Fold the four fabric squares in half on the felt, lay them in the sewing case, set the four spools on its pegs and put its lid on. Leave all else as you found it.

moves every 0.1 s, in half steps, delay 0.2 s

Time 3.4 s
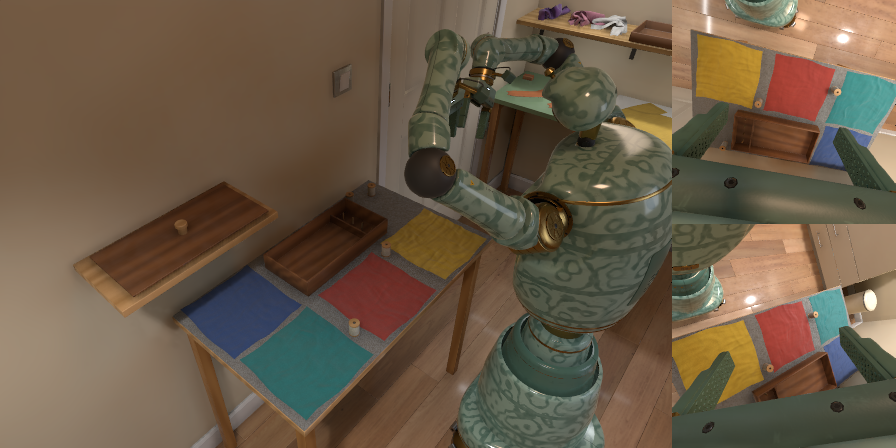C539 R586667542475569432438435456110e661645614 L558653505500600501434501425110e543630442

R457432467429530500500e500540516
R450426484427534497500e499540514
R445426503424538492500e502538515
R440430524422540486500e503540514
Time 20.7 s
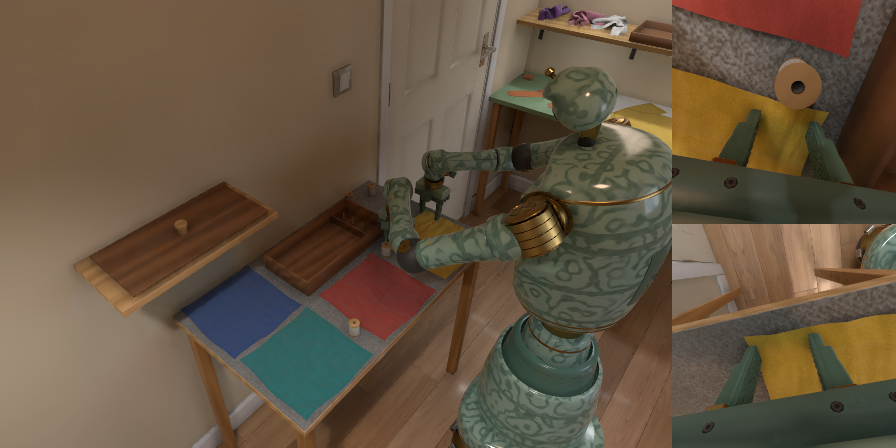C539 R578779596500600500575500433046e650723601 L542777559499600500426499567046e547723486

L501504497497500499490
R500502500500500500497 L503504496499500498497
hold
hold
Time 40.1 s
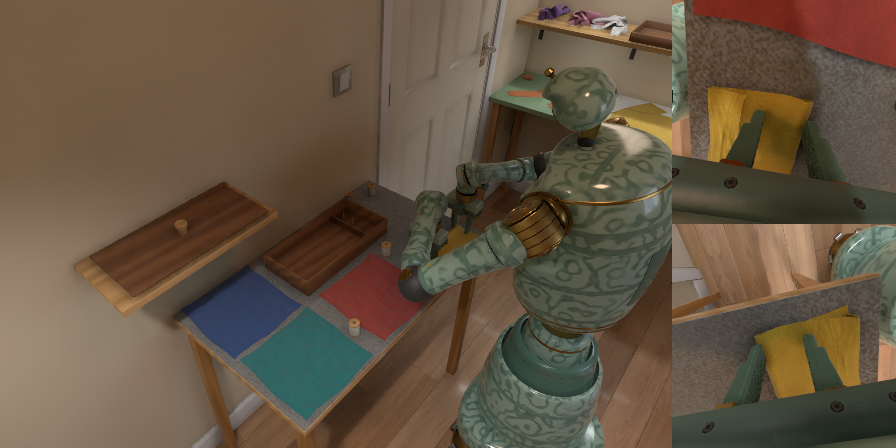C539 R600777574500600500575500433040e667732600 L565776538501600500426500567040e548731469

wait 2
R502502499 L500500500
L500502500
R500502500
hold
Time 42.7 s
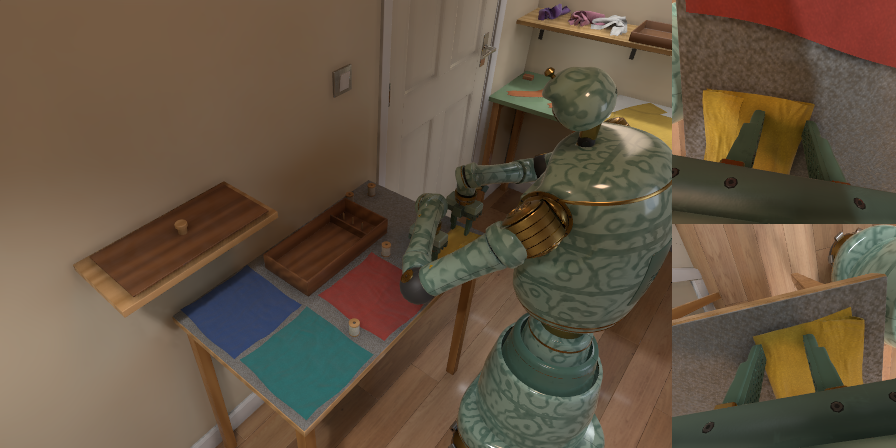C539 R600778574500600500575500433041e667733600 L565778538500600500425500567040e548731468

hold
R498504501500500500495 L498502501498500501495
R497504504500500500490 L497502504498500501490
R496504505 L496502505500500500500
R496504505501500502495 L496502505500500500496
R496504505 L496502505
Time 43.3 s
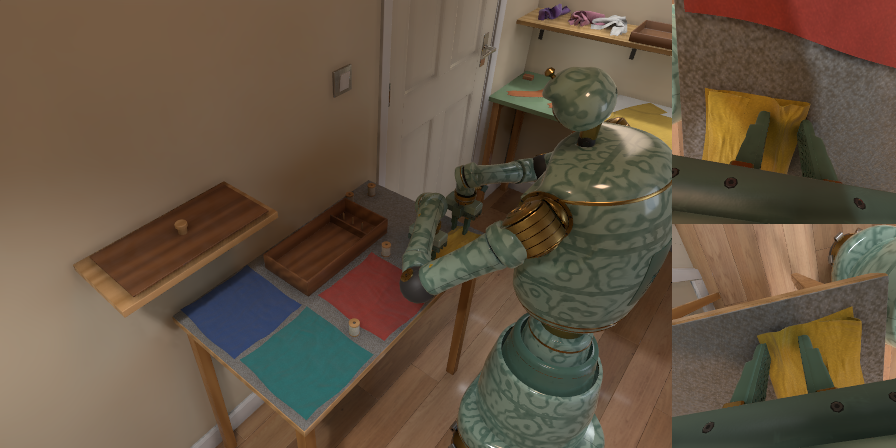C539 R600778575500600500575500433031e667733600 L564778539500600499425500567030e548731469

R496504505500500500495 L496502505500500500495
R494504506 L495502503
R496504505500500500495 L495502503500500500495
R496504505 L496502505
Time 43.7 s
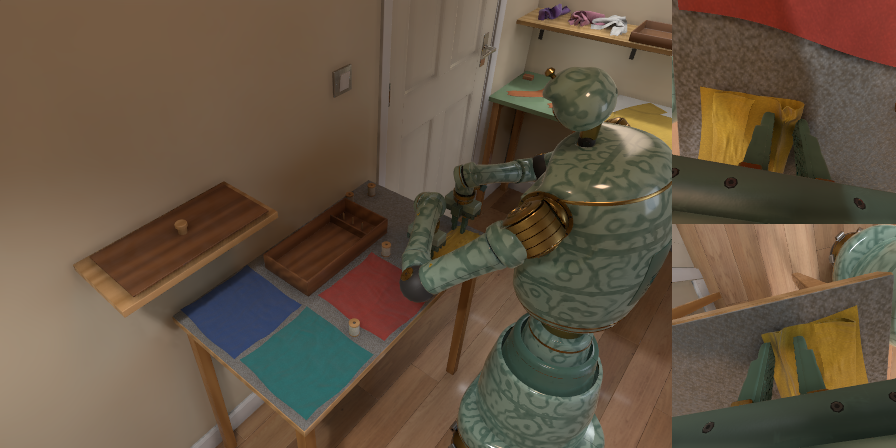C539 R599778576500600500575500434022e666732600 L564778540500600499425501567021e548731470

R496502505501500502497 L496502505500500500497
hold
hold
hold
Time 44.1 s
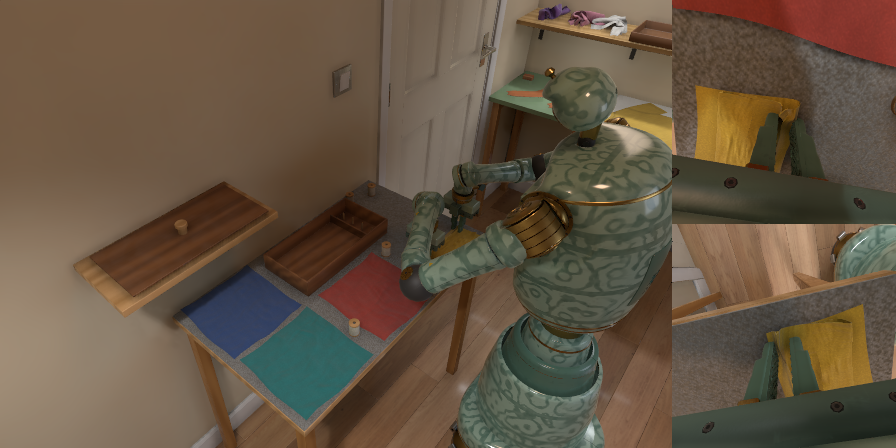C539 R598778576500600500575500434014e666732600 L563778540500600499426501567014e548731470

R497504504500500500497 L496502502501500502497
R494504506500500500494 L493502504501500502490
R494502506 L494502506500500500496
R496502505502500499495 L493502504500500500495
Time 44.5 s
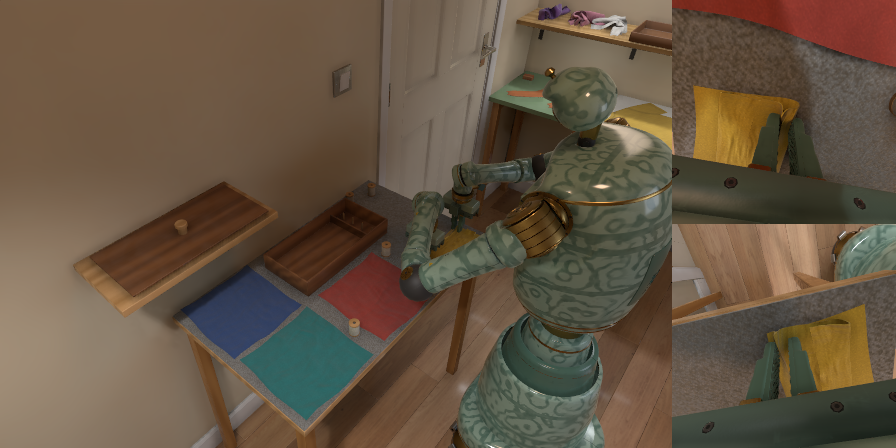C539 R598778577500600500575500433007e666732600 L562777541500600500426500567002e548731470

R496502505 L495502503
hold
hold
hold
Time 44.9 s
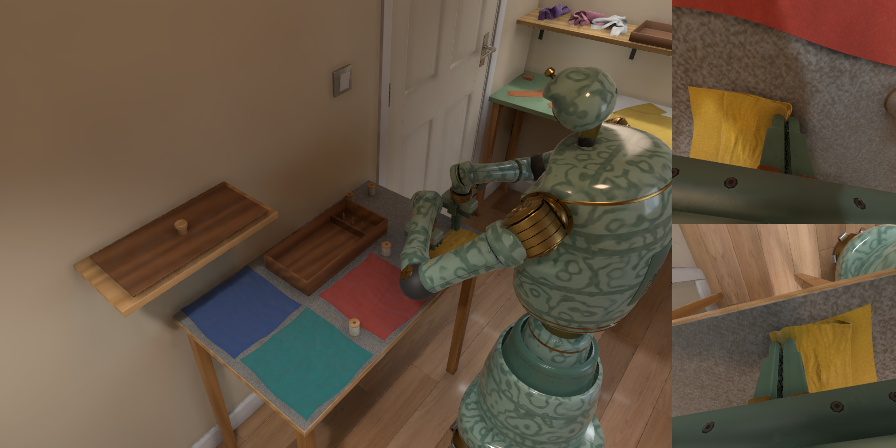C539 R597778577501600500575500433002e665732600 L562777541500600500426500567002e548731471

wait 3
R497482504 L496482502
R494462506 L495462503
R492452507 L493450504
R492452507 L494450506
R491452509e485476515 L491452509e485474515
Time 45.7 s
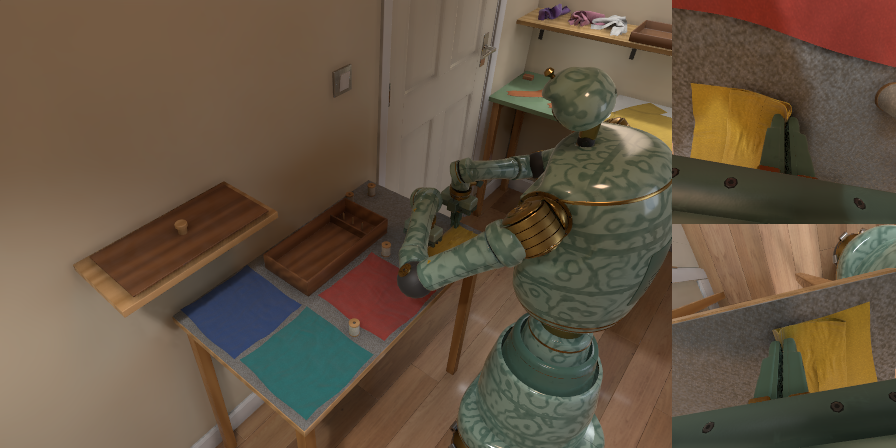C539 R596773578500600501575500434002e663728603 L561772542500600500425500567002e545727472

R488454511 L488454511
R484454513 L484454513
R482454517 L483454514
R480454518 L480456518
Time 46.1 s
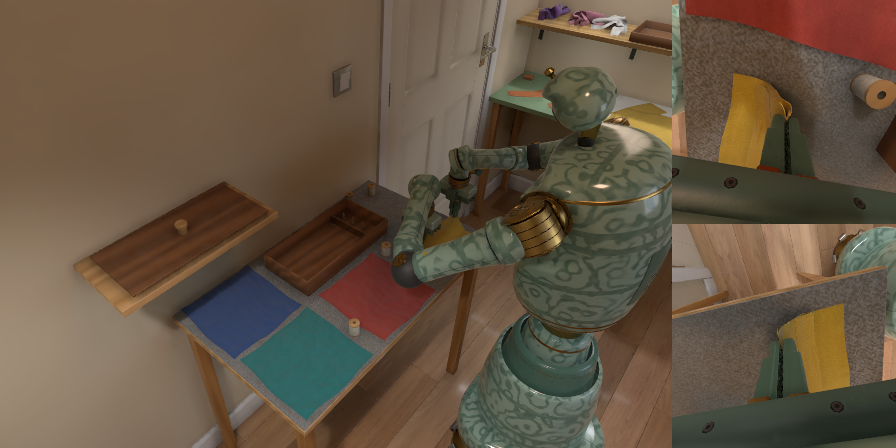C539 R594763581500600501575500434002e659722606 L559762544500600500425500567002e541721476

R477454520 L476456522
R474456523 L473456526
R473456526 L472456527
R470456528499502503500 L468458529e497472527
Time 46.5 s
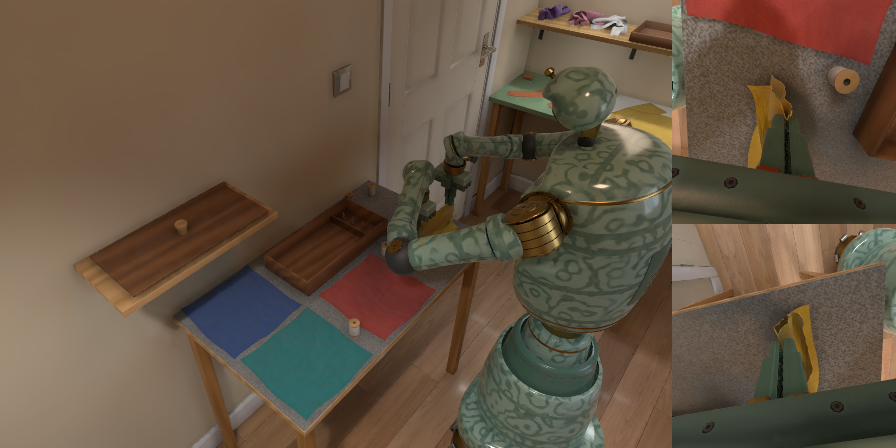C539 R589754585501600500575500434002e654714609 L554752548500600500425500567002e538713480

R470458528 L470460528e498476526
R482474517 L480474518
R494490506
L500498500
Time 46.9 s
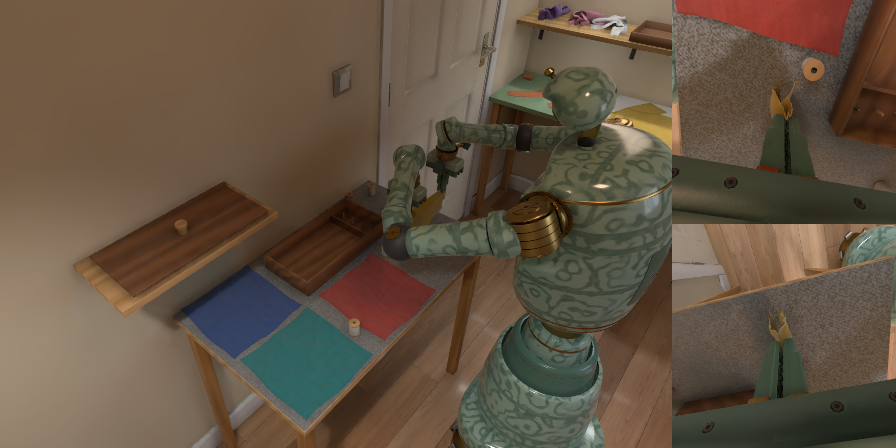C539 R582745591500600500574500433002e650708610 L547744554500600500425501567002e538708485

hold
hold
hold
hold
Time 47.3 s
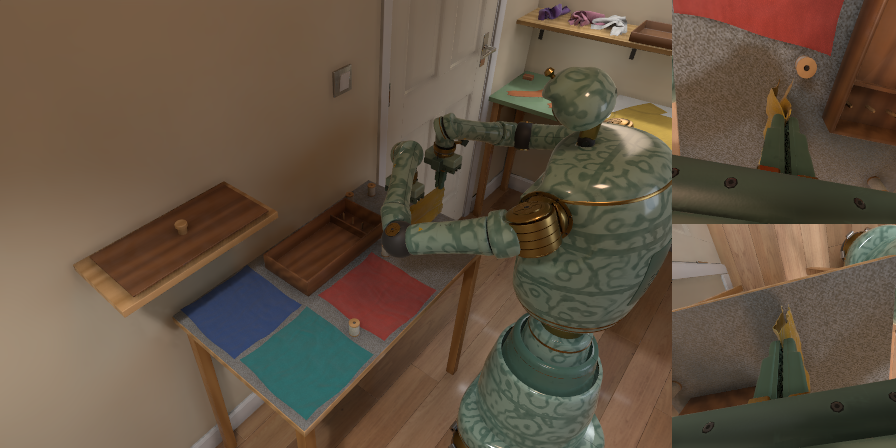C539 R582745591500600500574500433002e650708610 L547744554500600500425500567002e538708485

hold
hold
hold
hold
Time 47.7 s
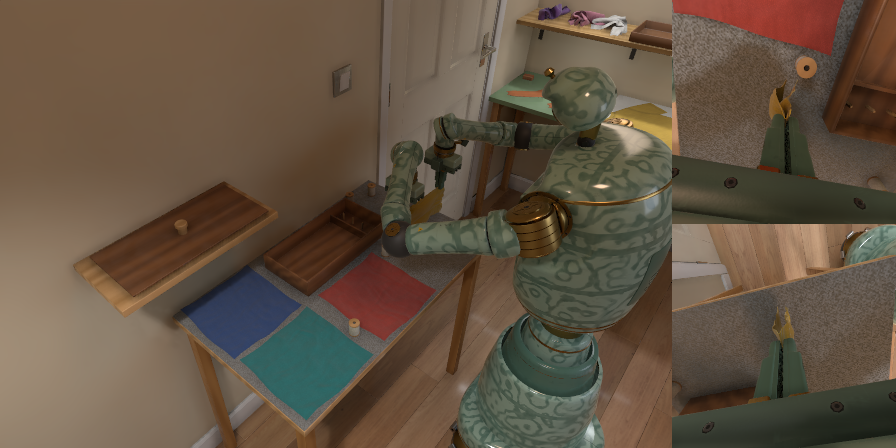C539 R582745591500600500574500433002e650708610 L547744554500600500425500567002e538708485

hold
hold
hold
hold
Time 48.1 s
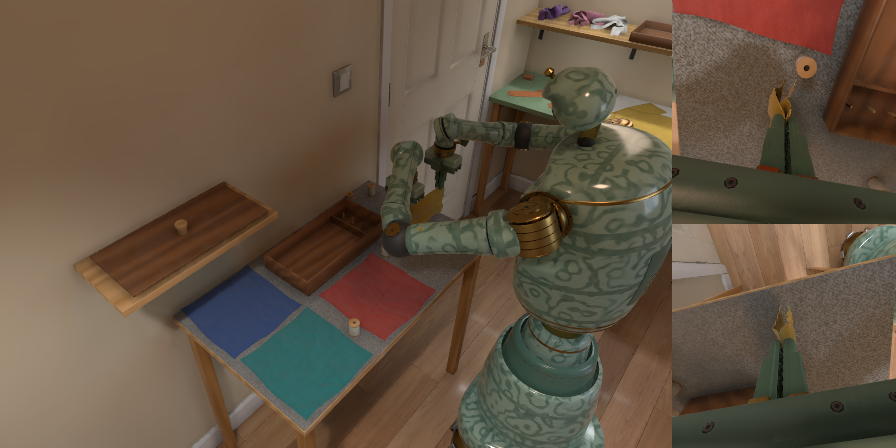C539 R582745591500600500574500433002e650708610 L547744554500600500425500567002e538708485

hold
hold
hold
R503518496503500501500 L503518496502500504500
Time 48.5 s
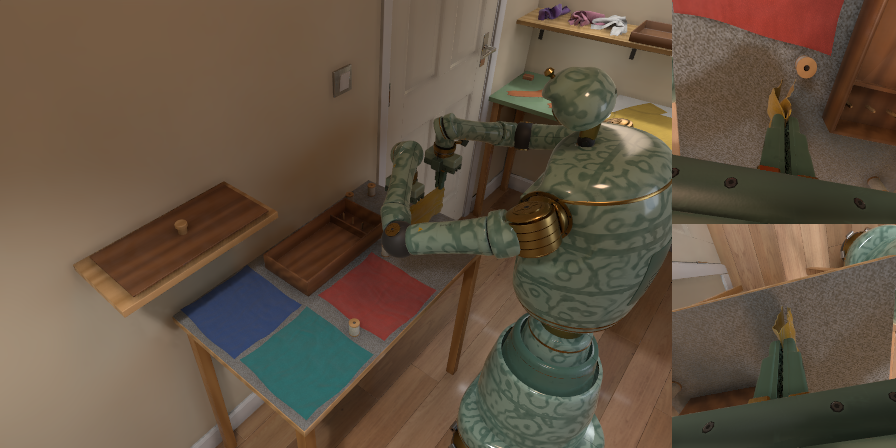C539 R582745591500600500574500433002e650708610 L547744554500600500425500567002e538708485

R506536494505500504500e513538486 L506534494506500506500
R509542491507498508500e521548484 L511540491506500506500
R512538489507498508500e522542486 L512536489507500508500
R516534487509500509500e525538488 L515534485508500510500
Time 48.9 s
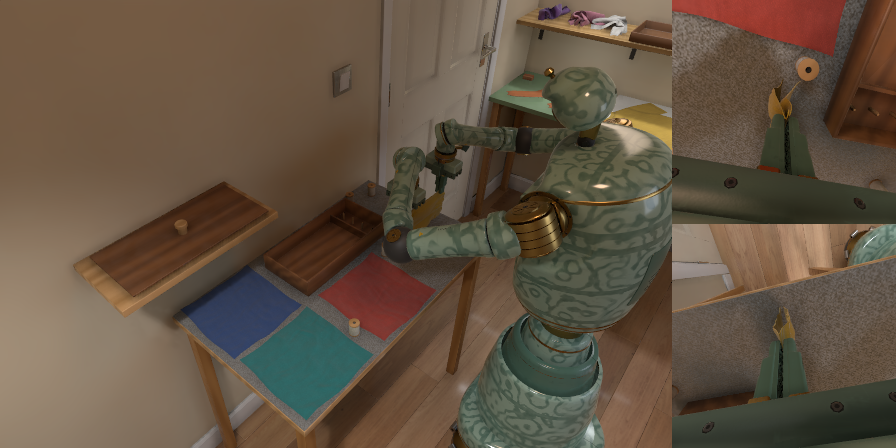C539 R583751590497600503574504433002e652714608 L548749553497600502426496567002e539713483

R517532486509500509500 L516532484509500509500
R520530482509500509500 L522530481509500509500
R522530478510500510500 L524528478509500509500
R528528476510500510500 L526526477510500510500
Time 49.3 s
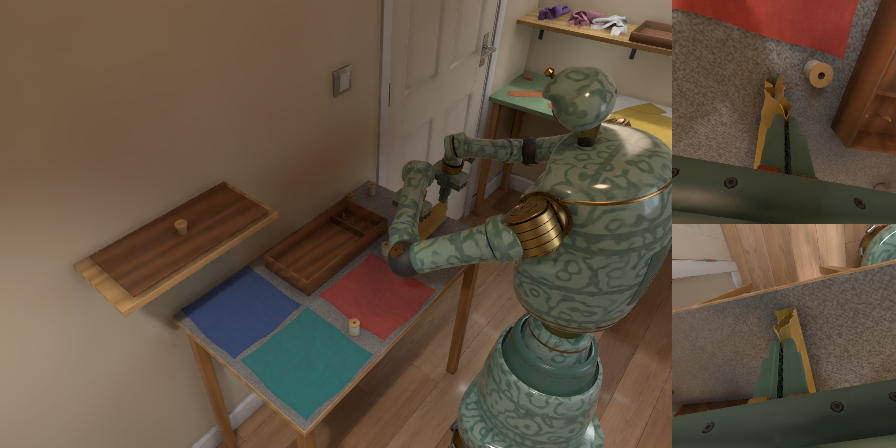C539 R587758587490599509574513434002e658722605 L552757550490599509426487566002e542720477

R528526476510500510500 L528524476510500510500
R527524474510500510500 L528524476509500511500
R526524477510500510500 L527522474509500511500e519530469
R526524477508500510500 L526522477510500510500
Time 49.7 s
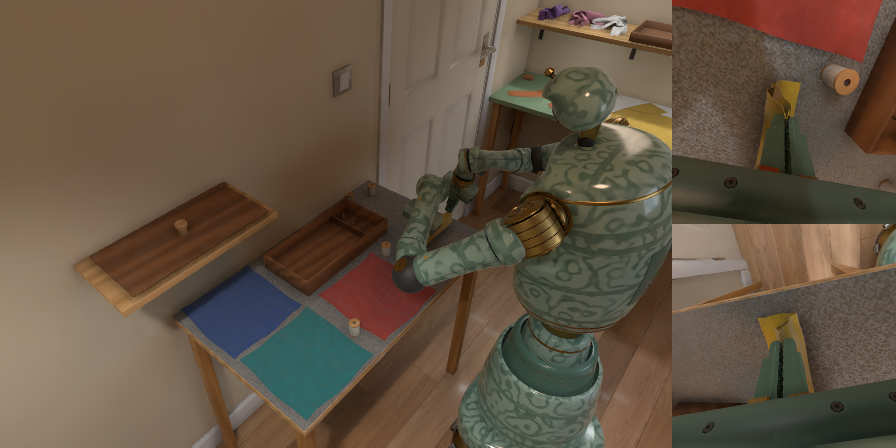C539 R592764582482597517572524435002e665728603 L557763545482597516428476565002e544726470

R524522478508500510500e533528482 L524520478510500510500
R525522479510498510500 L524520478509500511500
R522520478510498510500 L524520478508500510500
R522518478509500509500 L522518478509500509500
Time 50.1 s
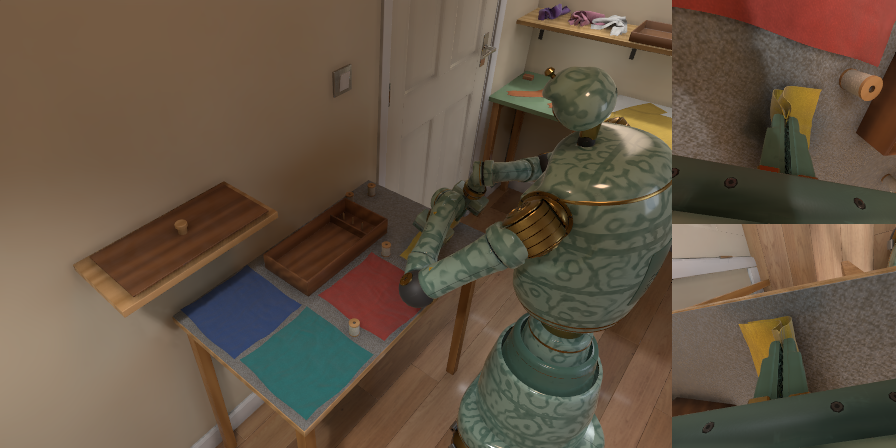C539 R598769577475594523570534437002e672734600 L563767540475594522430466563002e548732464

R522518478509500509500 L522518478509500509500
R524518478509500509500 L524516478509500509500
R525518479510500510500 L525516479509500511500
R523516480509500511500 L523514480509500511500
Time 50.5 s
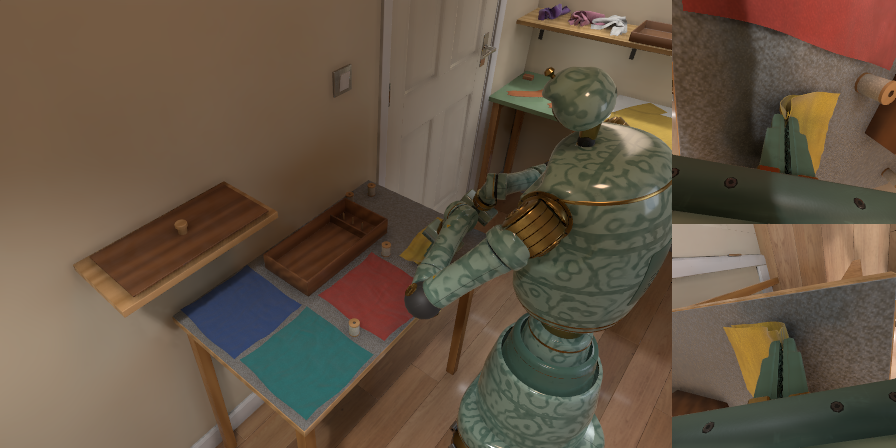C539 R603773572468590529568543440002e678737597 L567771536468591528433458561002e552736458

R521514479508500510500 L522512481508500510500
R514508488 L513506486
L504502495503500501500
R502500499 L500500500
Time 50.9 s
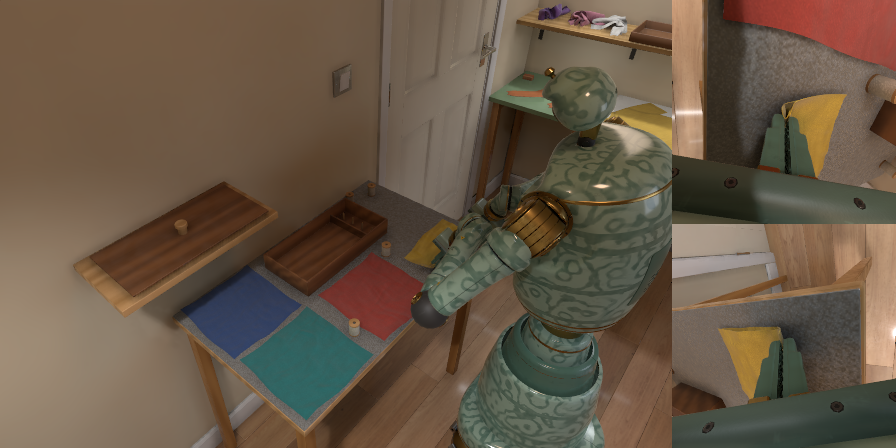C539 R607775569463586534564550442002e683739595 L572774532463587533436450558002e554738454

hold
hold
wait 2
R500498500500500500510 L500500500500500500510
R500498500500500500507 L502500499500500500506
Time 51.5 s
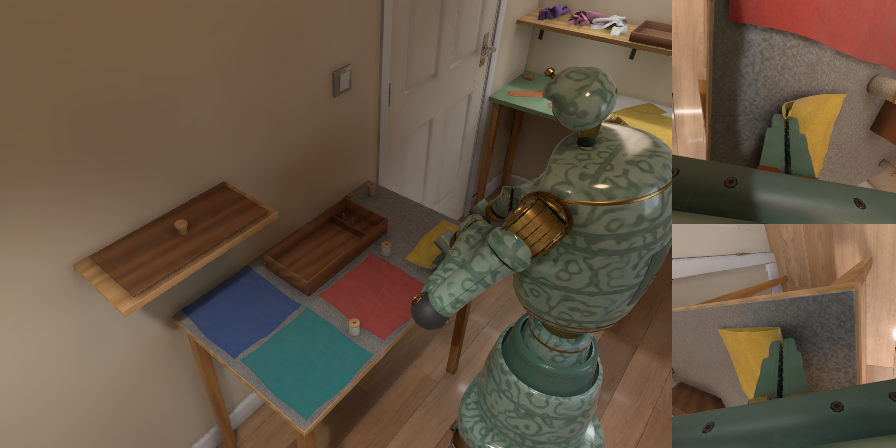C539 R607775569463587533565550442002e683739595 L572774532463587533435450558002e554738454

hold
hold
hold
hold
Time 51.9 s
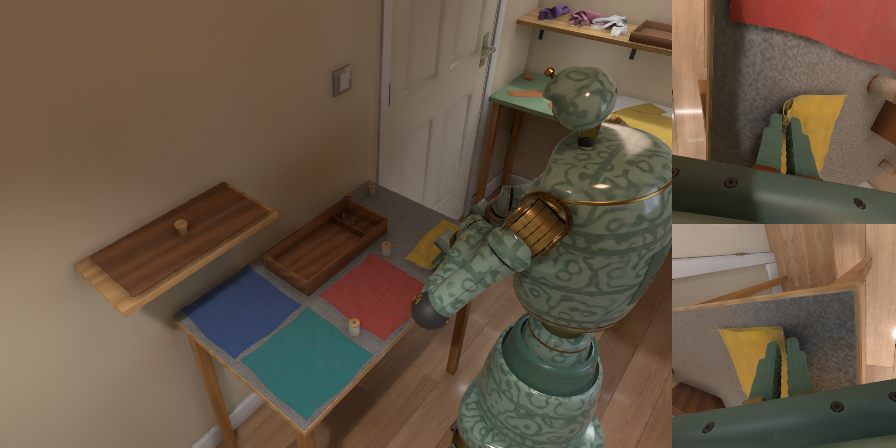C539 R607775569463587533565550442008e683739595 L572774532463587533435450558007e554738454

R502500499500500500507 L499498498500500500508
R504498498 L501498497
R503496496500500500507 L503496496500500500511
R503496496 L505496497
R506492494500500500509 L506490494500500500510
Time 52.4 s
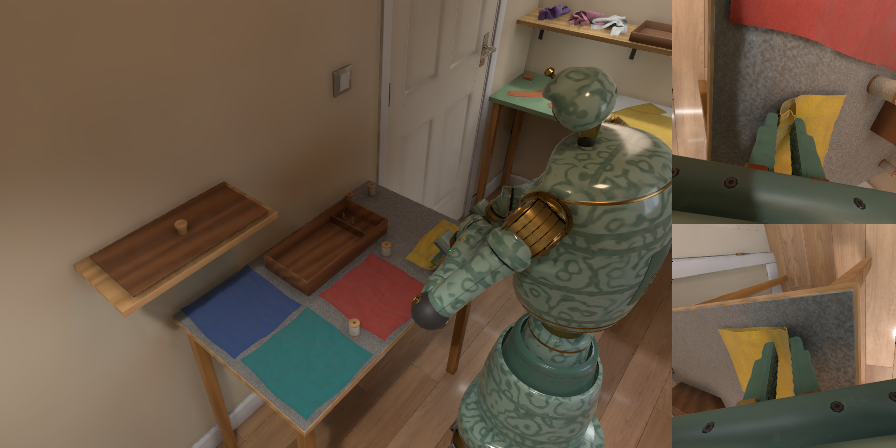C539 R607775568463587533565550442022e683739595 L572774532463587533435450558021e554738453

R511484491 L511482491
R516474484500500500509 L516472487500500500509
R521464479 L520464482
R518466483 L516468484
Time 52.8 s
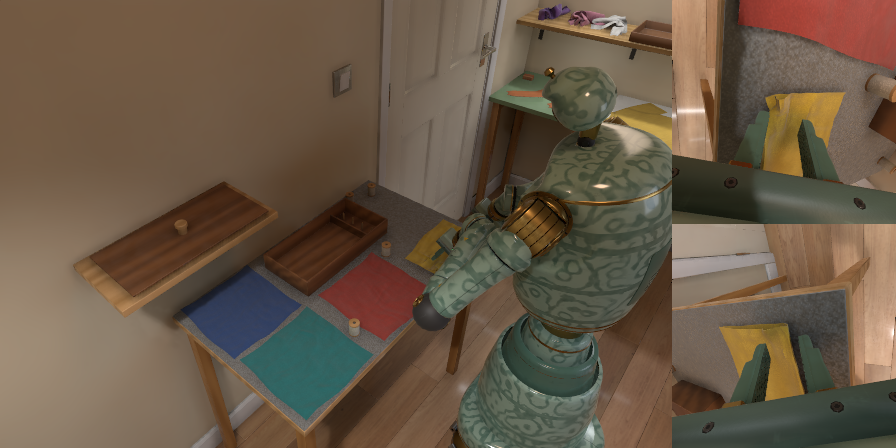C539 R609772566463587533565550442040e684740593 L574770530463587533435450558040e556739453

R509482491 L509482491
hold
hold
hold
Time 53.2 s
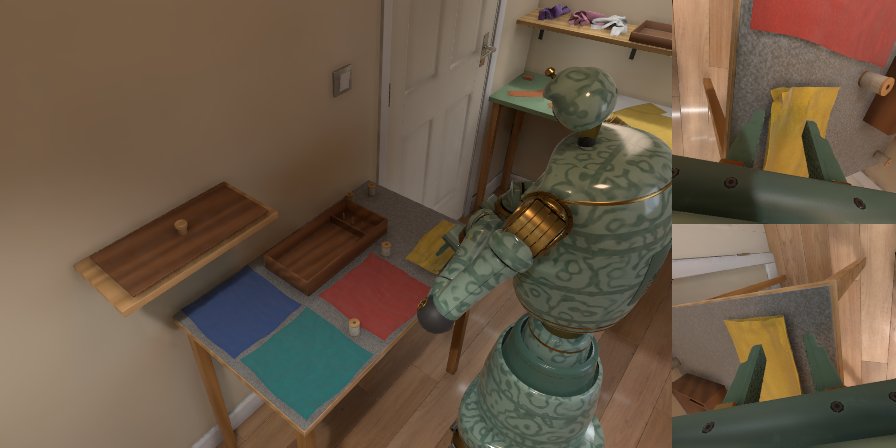C539 R612767564463587533565550442040e684742590 L576766528463587533435450558040e558741453

L500500500
R499496503499500498503 L499496503
R493480508493500492500 L491480509492500493500
R484462516487500484500e460506490 L484464516484500484504e481486545
R477458520482500480500e442490511 L478462522482500480500e451460557
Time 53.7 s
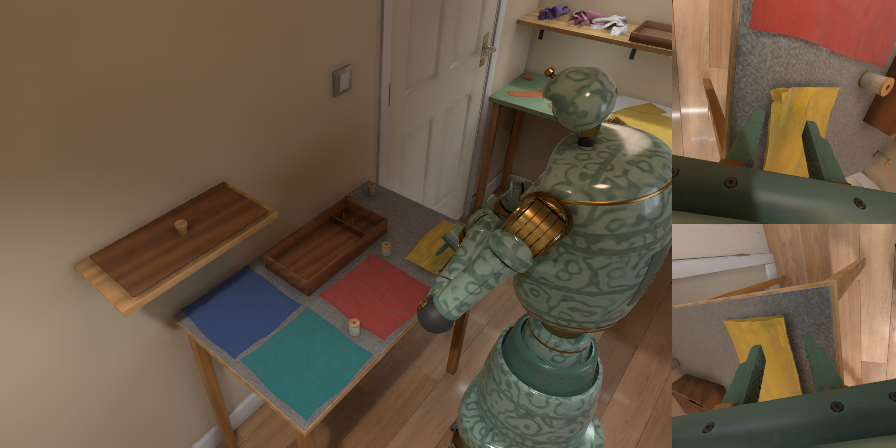C539 R611767565464587533565548442043e683743590 L576765528464587532435451558040e559741455

R471464523479500479500e436460545 L472466524480500481500e437442555
R471468525479500479500e437440564 L471470525479500479500e440434549
R470472528481502478500e445432562 L470474528481500478500e447434541
R467476532481502478500e452432554 L466480530481500478500e454436537
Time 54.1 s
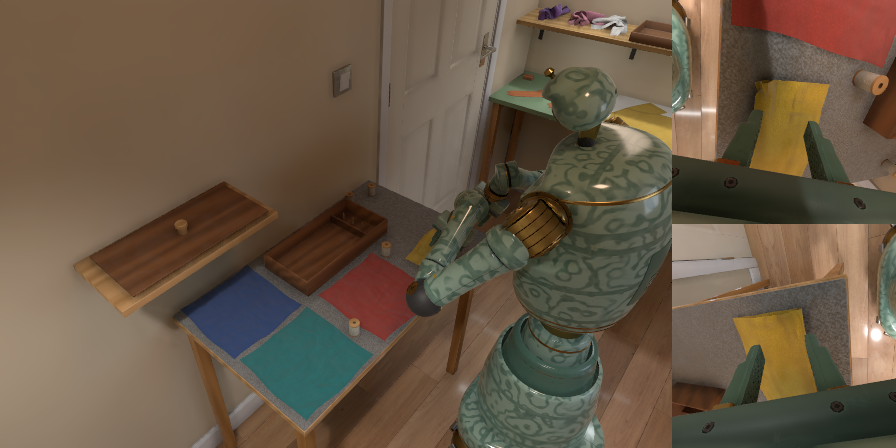C539 R606759569477595521571531437043e670736597 L571758533476595520429469564044e547730466

R464480534479500479500e459434546 L461482533481500478500e467446536
R461484537478500480500e461438537 L459486537481500478500e482462537
R459488537481500483500e463446525 L461490537482500480500e494474538
R474492523490500490500e477468513 L477496524489500488500
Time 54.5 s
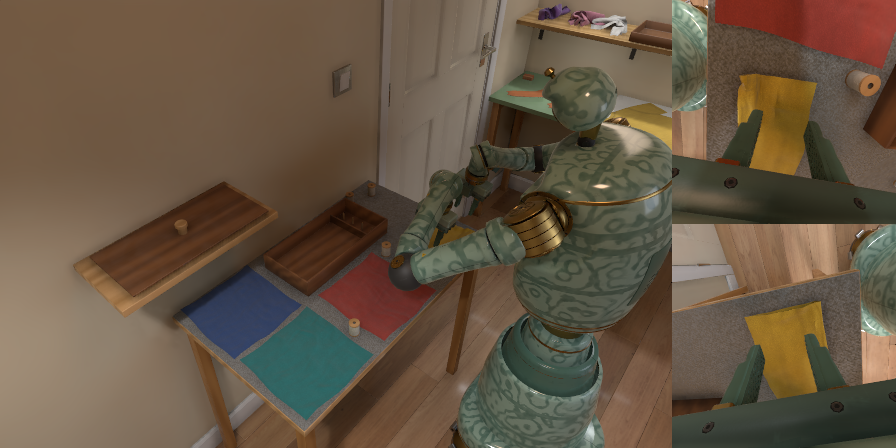C539 R598755576493600507574510434043e661722607 L563753540492600506426490566044e540719474

R492496507496500497500e493488504 L492498507
hold
hold
R500500500500500500500 L500500500
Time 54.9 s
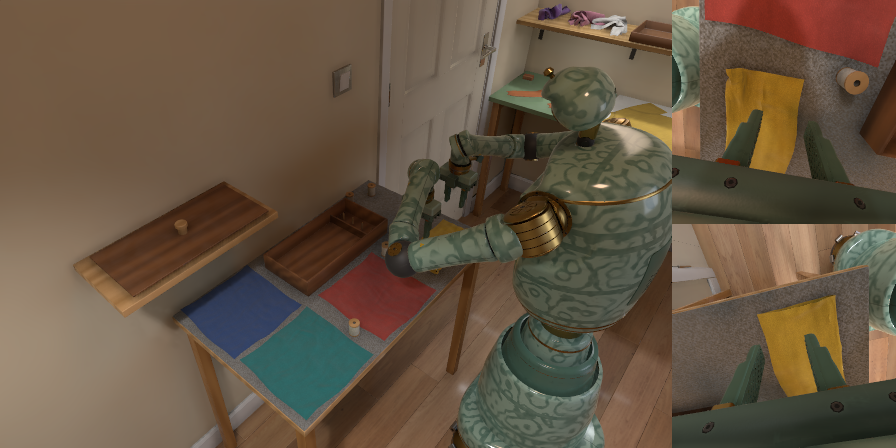C539 R594753580500600500575500433043e658717609 L559752544500600499425501567044e540717477

hold
L500500500
hold
hold
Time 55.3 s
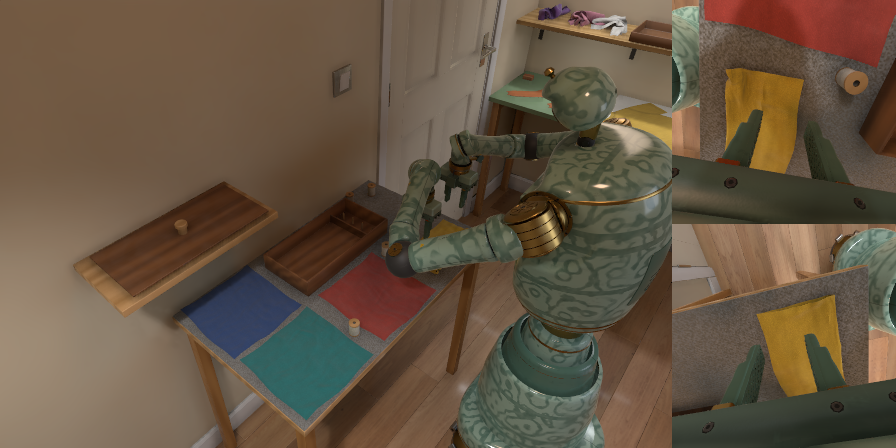C539 R594753580500600500575500433043e657717609 L559752544500600500425500567044e540717477

hold
B500502500
B500509500
B500519500
B500529500
B500538500
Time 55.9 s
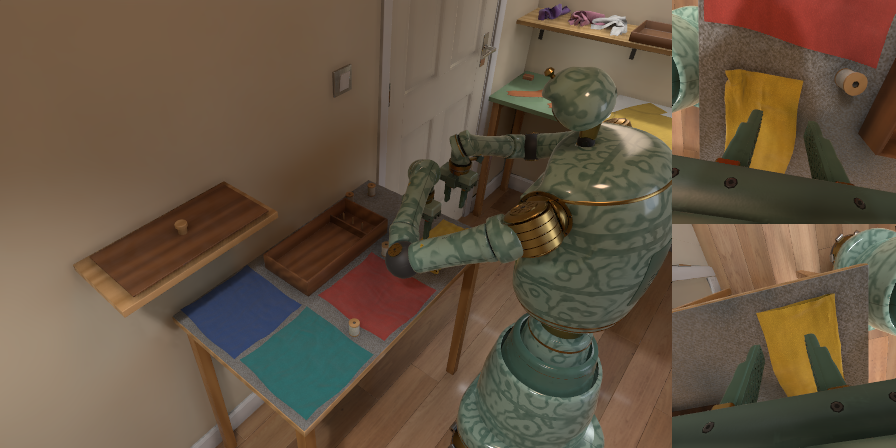C539 R592754579500600500575500433043e655717606 L557752543500600499425500567044e537717474

B500546500
B499552500
B499556500
B499560501
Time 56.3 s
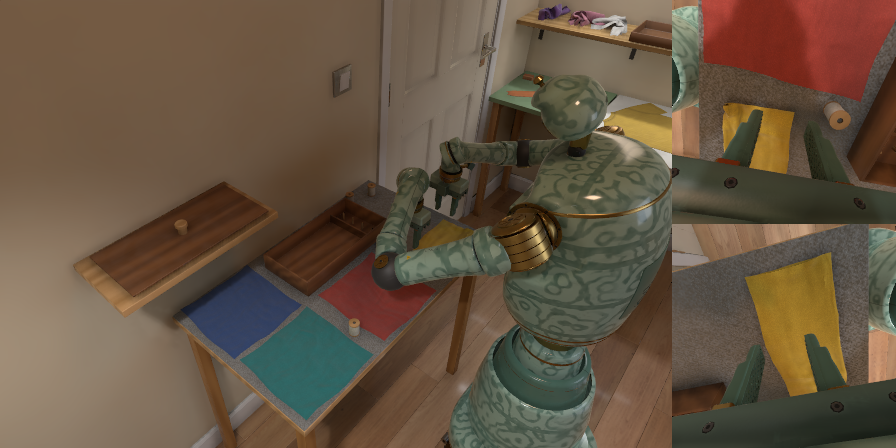C539 R581754566500600500575500433043e643717592 L546752530500600499425500567044e525717460

B500561501
B500561500
B500559500
B499555500
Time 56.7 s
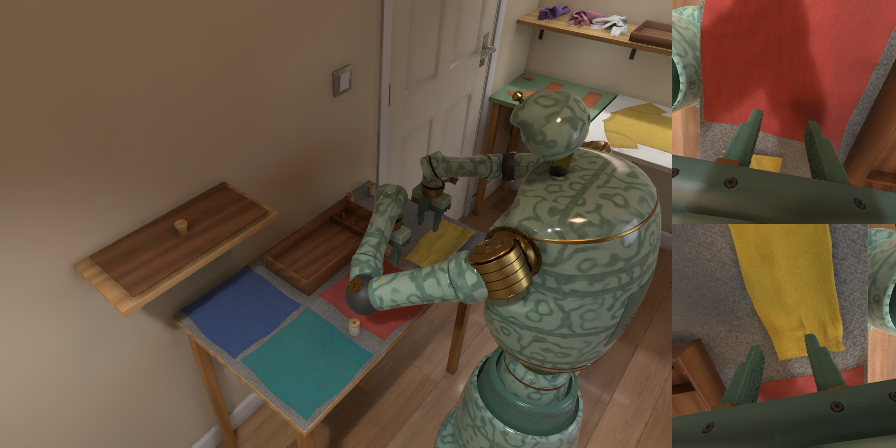C539 R564753546500600500575500433043e625717572 L528752510500600500425500566044e508717440

B499550500
B500543500
B500534500
B500526500
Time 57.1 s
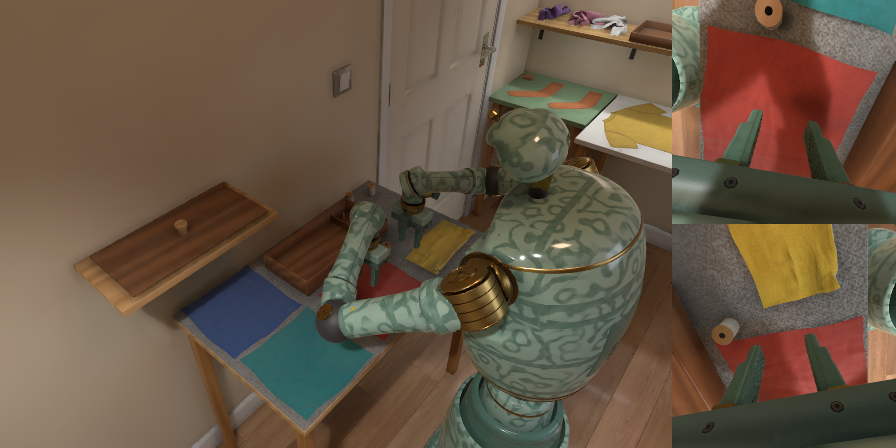C539 R548753529500600500575500433043e611717556 L513752492500600500425500566044e493717424

B500516500
hold
hold
R504504503 L504504503 B500500500
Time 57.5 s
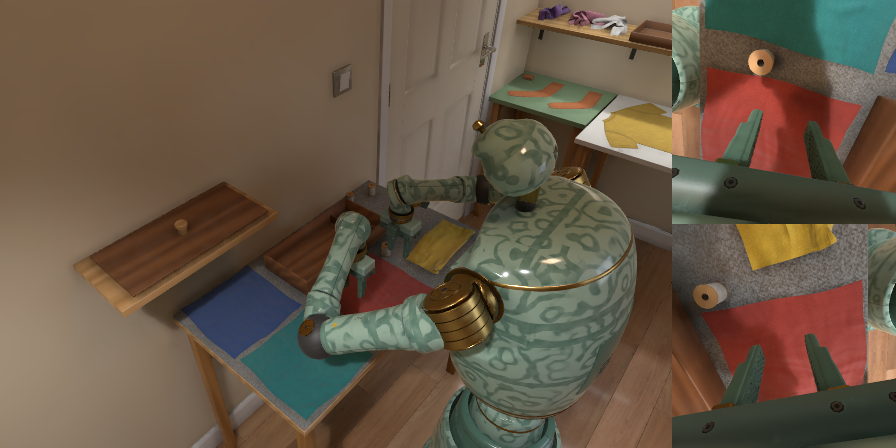C539 R542753521500600500575500433043e606717550 L507753485500600500425500566044e488717418

R503528505 L501528502
R504554507 L502552504
R506564511 L504562507
R507560512e522548470 L504558507
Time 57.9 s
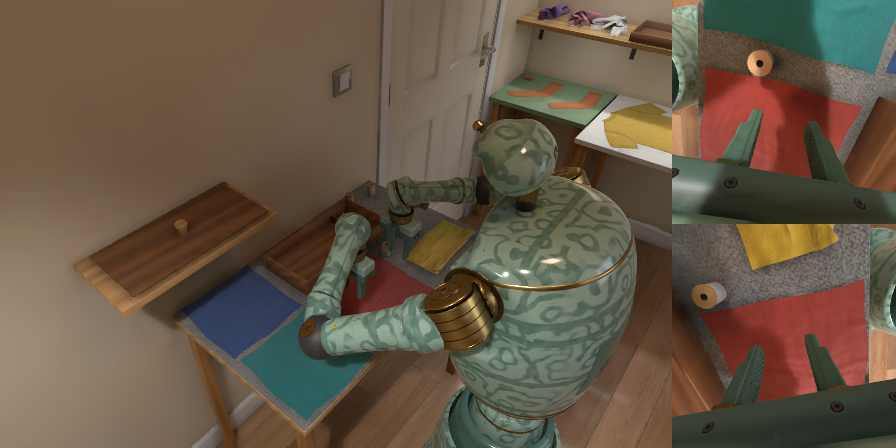C539 R542758522500600500575500433043e608722548 L507757486500600499425500566044e491722418

R507554508 L504554503
R506546506 L503546501e531536494
R503536505 L502538504
R502530504 L502530504
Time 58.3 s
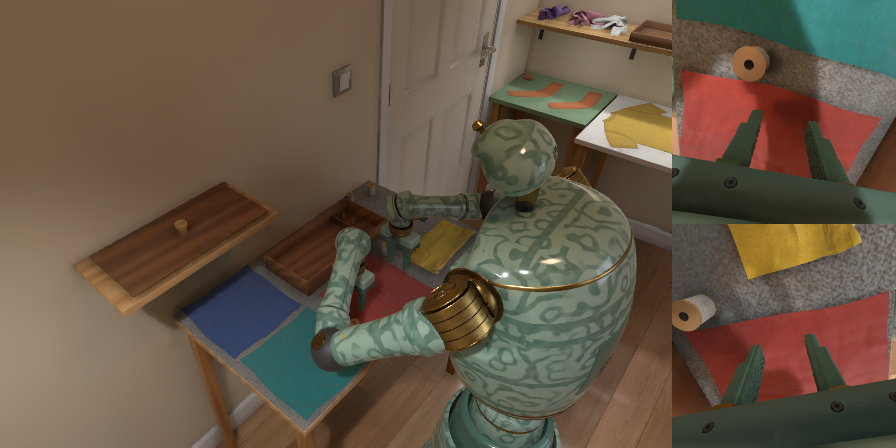C539 R544770524500600500575500433043e612730542 L507769487500600499425501566044e498730417

R501524502 L500522500
R500518500 L502518499
R500514500 L500514500
R500512500 L502512499
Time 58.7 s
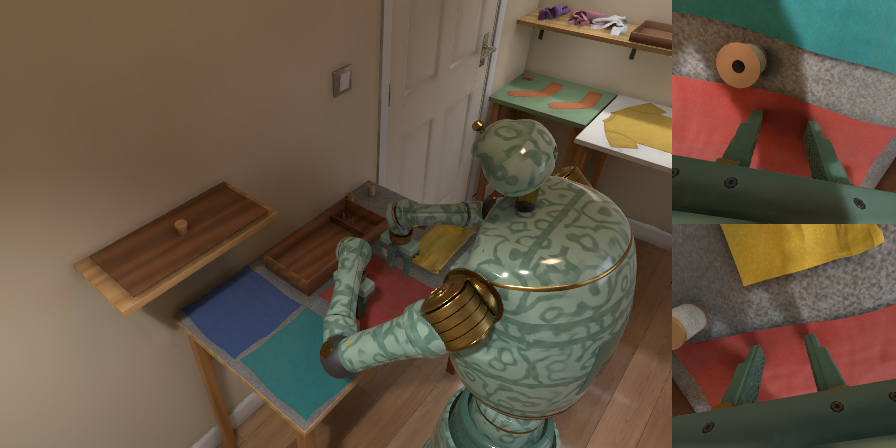C539 R544777525500600500575500433043e614733540 L508775487500600499425500567044e501733417

R500508500 L500508500
R501504497 L500504500
R501504497
hold
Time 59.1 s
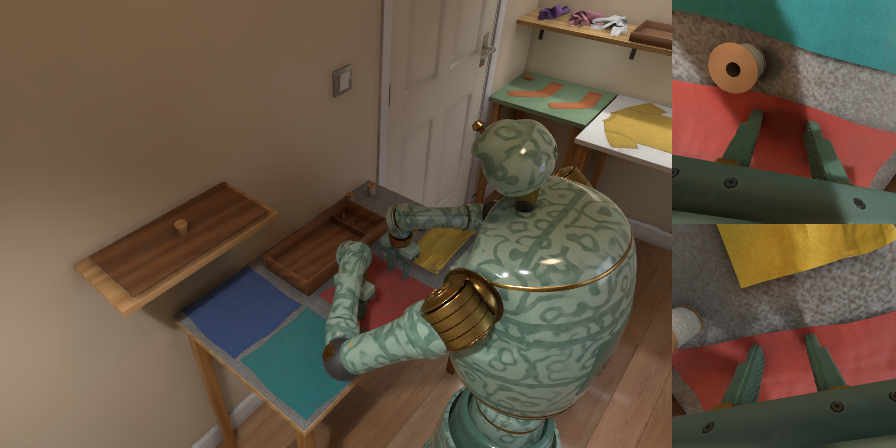C539 R544779525500600500575500433043e614734539 L508778487500600500425500566044e502734416

hold
R501504497498500501496 L502504499500500500494
hold
R500504500500500500497
hold
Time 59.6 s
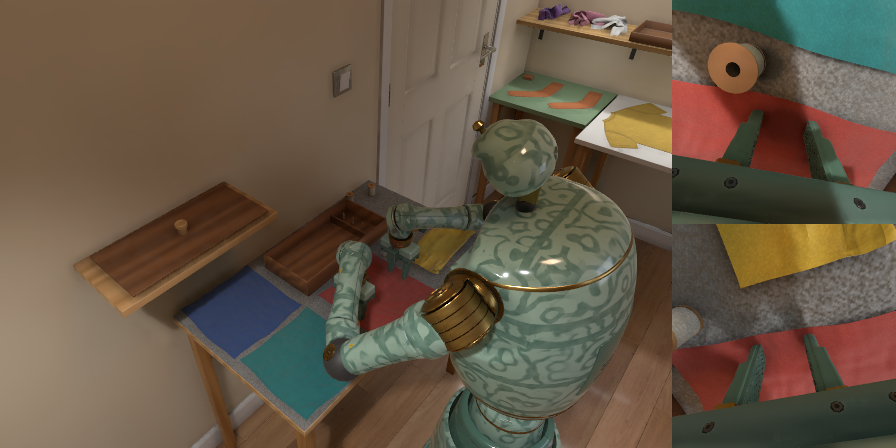C539 R544779525500600500575500433040e614734539 L508778487499600500425499566039e502734416

R500504500500500500496 L500502500499500498494
hold
R500504500500500500497
hold
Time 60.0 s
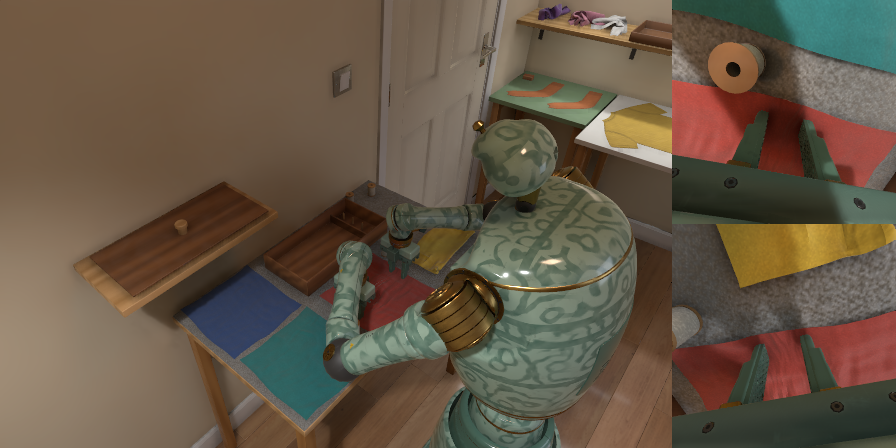C539 R544779525500600500575500434035e614734539 L508778488499600500425500566033e502734416

R502504499500500500495 L502504499500500500495
hold
L502502499499500498497
hold
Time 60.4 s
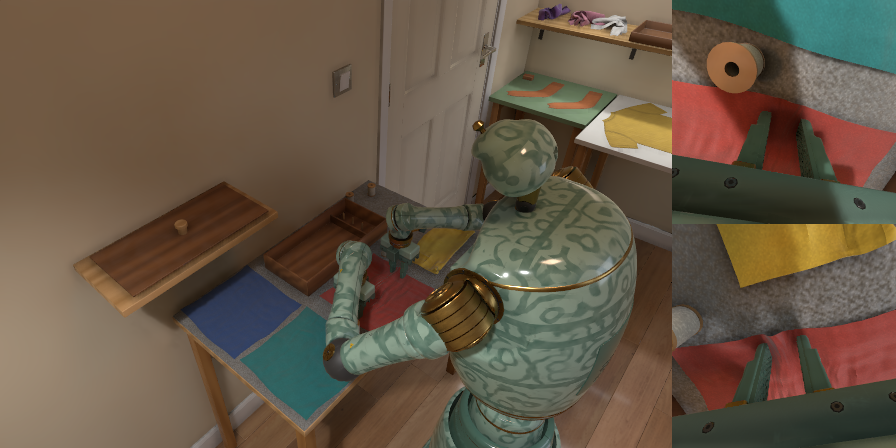C539 R544779525500600500575500434028e614734539 L508778488499600500425499566028e502734416

R500504500500500500494 L502504499499500498496
hold
hold
hold
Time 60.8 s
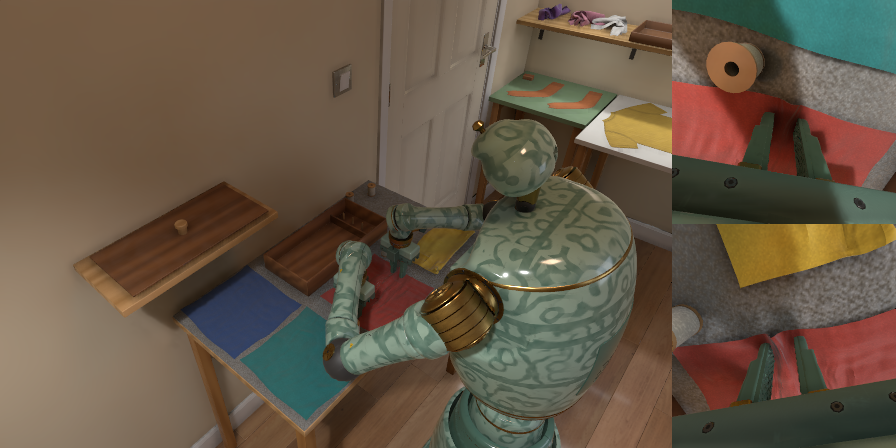C539 R544779525500600500575500434023e614734539 L507778488499600500425500566022e502734416

R500504500500500500494 L501504497500500500494
hold
hold
hold
